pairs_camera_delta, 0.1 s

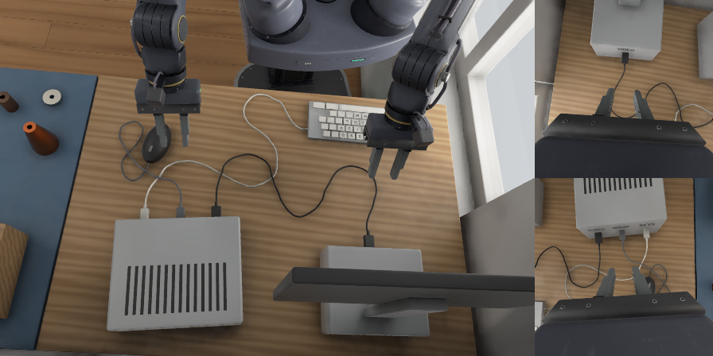R -182 -76 816, -4 75 66, -100 2 -9, 31. L 231 -13 828, -8 76 65, -100 -5 -6, 35. Camera 1691, 8 -36 -93

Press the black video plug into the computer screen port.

R: position x=+9 y=+14 z=+5 rotation rx=+0.0 ry=+0.0 rz=+0.0 grip=+6 | L: position x=+0 y=+0 z=+0 rotation rx=-0.1 ry=+0.0 rz=+0.0
